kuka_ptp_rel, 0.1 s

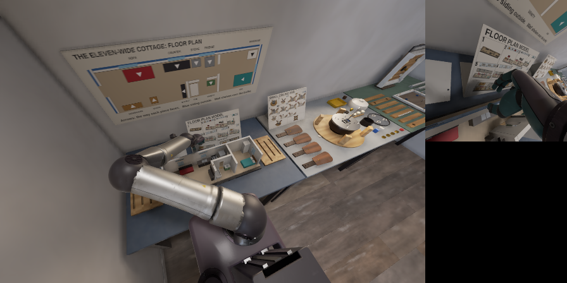R joints -55 72 -58 103 71 17 6, 578 23 187, 1 -3 -100, 76 -65 3, 35, tips 15 22 125, 23 72 126, 6 71 125, -10 40 66, -21 39 60. Torso joints 882. Base. Camera 13 129 944, 58 -23 -78, -36 -93 0

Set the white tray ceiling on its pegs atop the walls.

PTP_REL {A1 0.21, A2 0.41, A3 0.66, A4 -3.21, A5 0.23, A6 0.62, A7 -1.66}
GRIP(35.0)
